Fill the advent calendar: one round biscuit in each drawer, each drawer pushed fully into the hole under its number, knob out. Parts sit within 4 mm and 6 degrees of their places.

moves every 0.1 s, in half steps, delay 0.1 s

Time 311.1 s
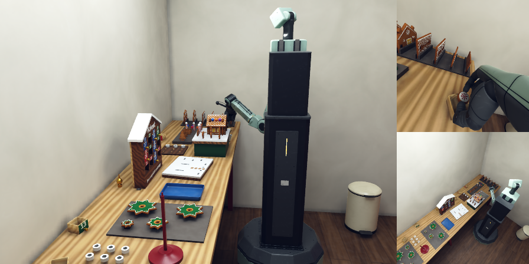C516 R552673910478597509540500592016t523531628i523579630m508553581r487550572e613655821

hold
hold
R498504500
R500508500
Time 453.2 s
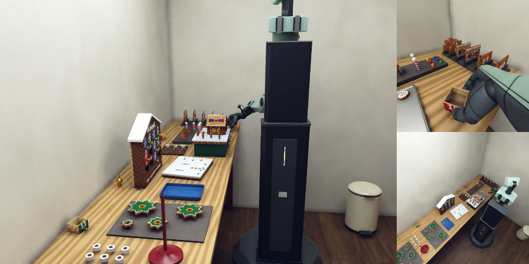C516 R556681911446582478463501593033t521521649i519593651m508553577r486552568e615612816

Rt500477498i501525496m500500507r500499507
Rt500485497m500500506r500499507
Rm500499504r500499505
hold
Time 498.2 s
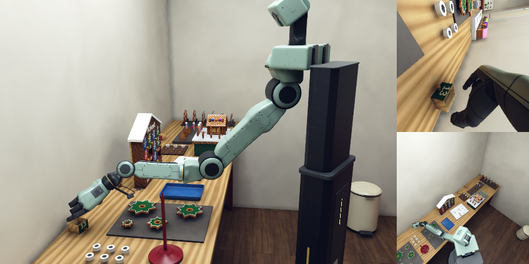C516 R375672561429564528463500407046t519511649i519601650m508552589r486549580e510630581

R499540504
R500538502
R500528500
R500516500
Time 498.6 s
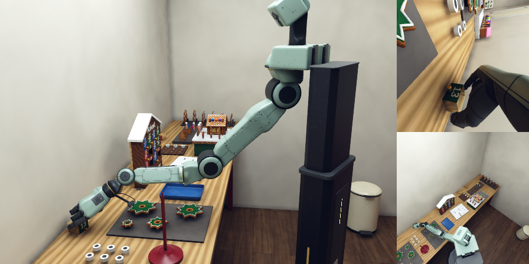C516 R375680562429565528462500407046t519511649i519601650m508552589r486549580e509629581

R500508500
hold
hold
Rt500502500i500498500
Rt500505500i500494500
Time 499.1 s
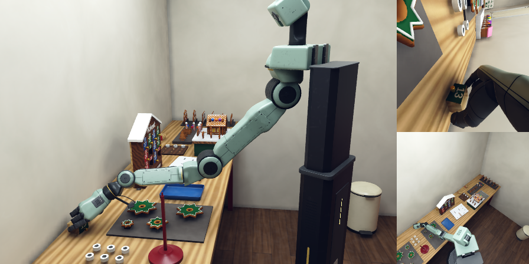C516 R375682562429564528463500407046t519511649i519601650m508552589r486549580e508629581

Rt500509500i500491500
Rt500511500i500489500
Rt500502500i500498500
Rt500505499i501494499m500500498r500500498
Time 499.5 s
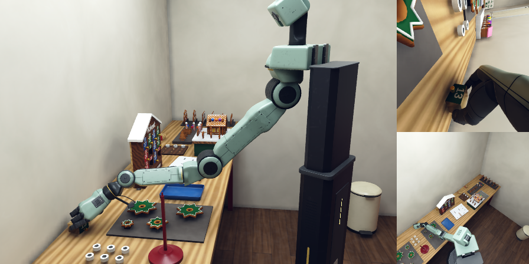C516 R375682562429564528463500407035t519519649i519593650m508552589r486549580e508629581

Rt501511498i502488498m500499496r500500496
Rt501515498i502486498
Rm500500496r500500497
Rt501516498i502485498m500500496r500500497
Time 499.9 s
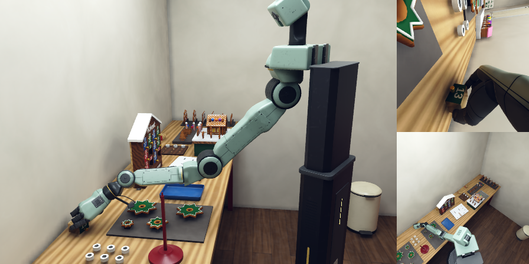C516 R375682562429564528463500407033t520520648i520592649m508551586r487549576e508629581

Ri501485498m500500496r500500497
Rt501515498m500500496r500501497
Rm500500496r500501497
R502498500
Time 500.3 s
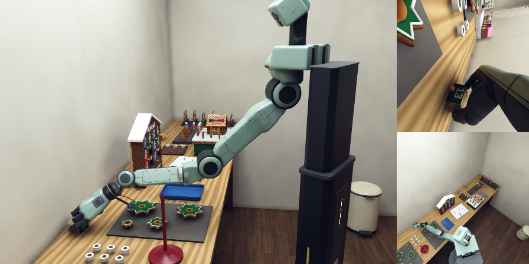C516 R375682562429564528463500407033t520520649i519592649m508552581r486549572e508629581

R502488500m500501497r500501497
R500476500
R500458500
R502446500m500502498r500501498
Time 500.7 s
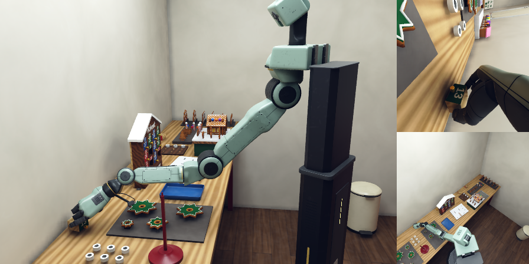C516 R375678562429564528463500407033t520520649i519591649m508553577r486551569e509629581

R512440503500498500500
R523438506500496500500
R537432509500494500500
R546424513500494500500
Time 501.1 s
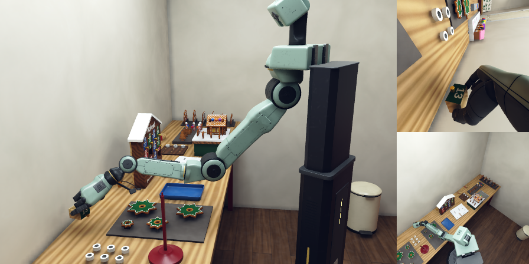C516 R378664563428564527465499406034t520520649i519591649m508555575r486551567e512632582

R554418515500492500500
R556416516500492498500
R556416516500492498500
R554416513500492500500
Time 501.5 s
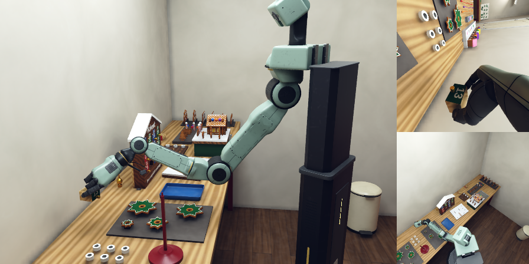C516 R391646566427564522470500404034t520520649i519591649m508555575r486551567e518637584

R554416515500492500500
R556416516500492498500
R554414513500492498500
R554414515500492498500
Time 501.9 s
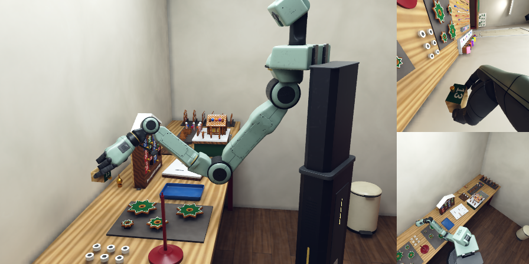C516 R403627569425564518477500403034t520520649i519591649m508555575r486551567e519638587

R554414515500490498500
R552416513500490500500
R546424513500492500500
R538434511499494498500
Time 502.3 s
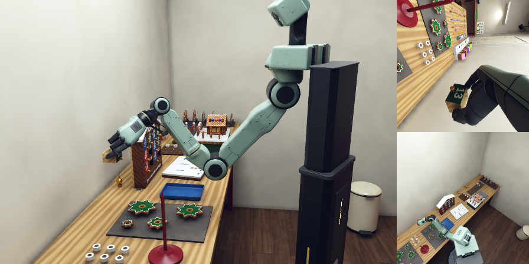C516 R415609572424564513483500401034t520520649i519591649m508555575r486551567e515635591

R527452507499496498500
R516470504
R508486502
hold
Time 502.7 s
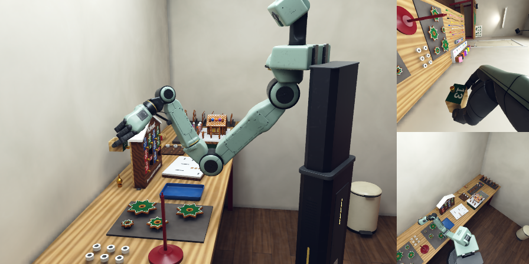C516 R421600573424564511486500401034t520520649i519591649m508555575r486551567e511632593

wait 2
R500500502
B500500495
B500500488
B500500480
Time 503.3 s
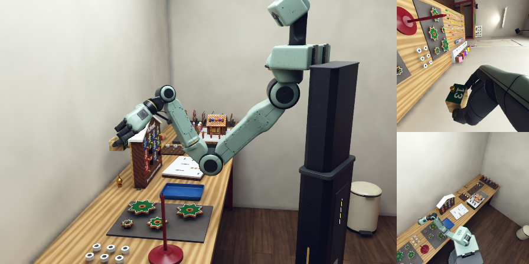C516 R421600574424564511485500401034t520520649i519591649m508555575r486551567e511631594

B500500473
R501498502 B500500467
B500500462
B500500457
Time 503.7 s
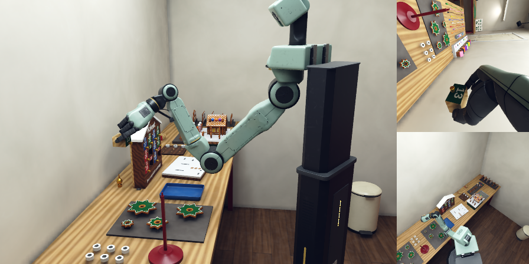C516 R421599588425564517477500403034t520520649i519591649m508555575r486551567e513631600

R500500502 B500500451
B500500446
B500500443
B500500440
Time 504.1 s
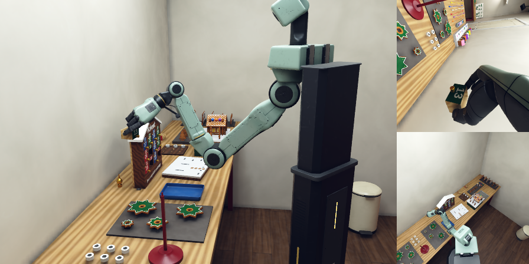C516 R426600614429564528463500407034t520520649i519591649m508555575r486551567e518631613

B500500437
B500500436
B500500435
R502500500 B500500433
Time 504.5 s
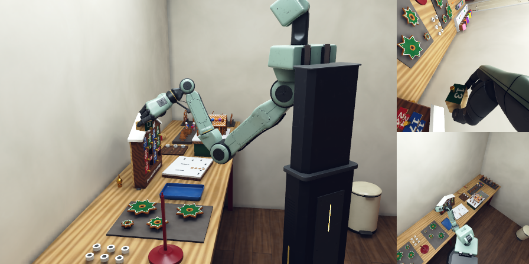C516 R437599647436564541446500416034t520520649i519591649m508555575r486551567e527631627

B500500433
B500500435
B500500437
B500500439
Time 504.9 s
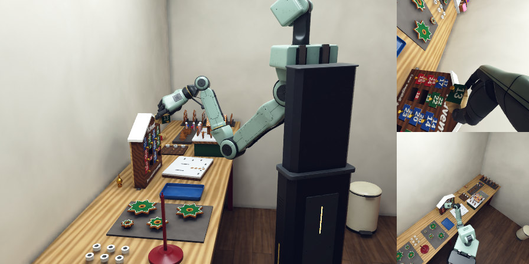C516 R456600678445564554430500429034t520520649i519591649m508555575r486551567e540631640

B500500442
B500500445
Rt499515498i502485498 B500500449
B500500454
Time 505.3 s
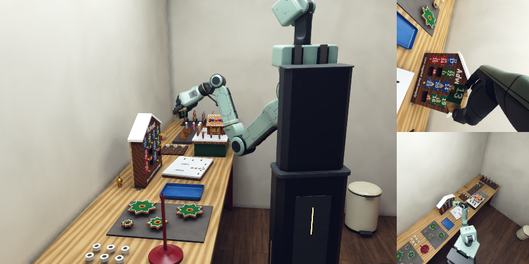C516 R477600702456564563418500443034t520520649i519591649m508555575r486551567e554631650

B500500460
R498498500 B500500466
B500500472
R499500498t502515498 B500500478
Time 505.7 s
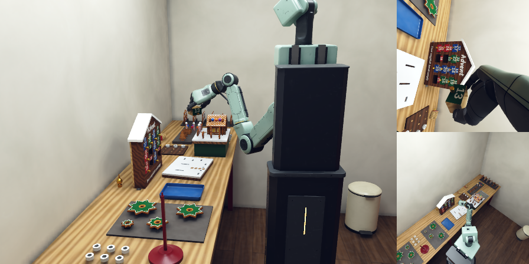C516 R495599716465564568411500454034t518520649i519591650m508555575r486551567e564631655

R499500498 B500500484
B500500491
B501500497
R498500500 B504500500
